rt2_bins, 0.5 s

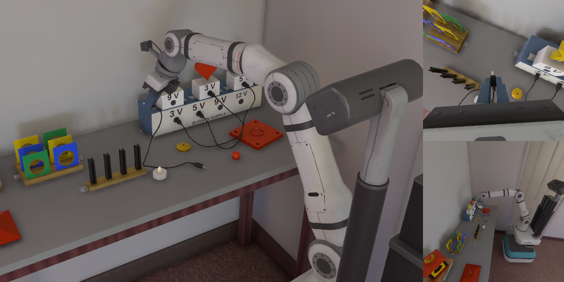R 705 96 921, 40 18 -90, 40 -92 -1, 11. Camera -496 824 1696, 66 -52 -54, -61 -79 2

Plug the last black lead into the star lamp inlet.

0 126 49 109 128 127 59 254
